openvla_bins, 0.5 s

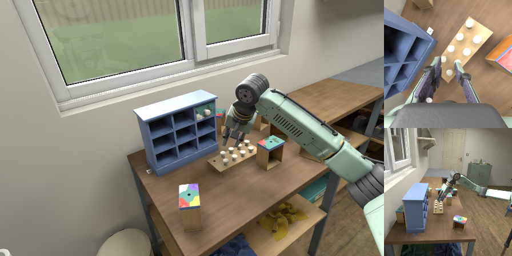R 144 46 757, -7 61 79, 92 35 -19, 30. Base. Camera 528, -10 -87 -48

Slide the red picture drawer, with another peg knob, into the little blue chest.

136 141 136 65 157 119 63 128 128 128
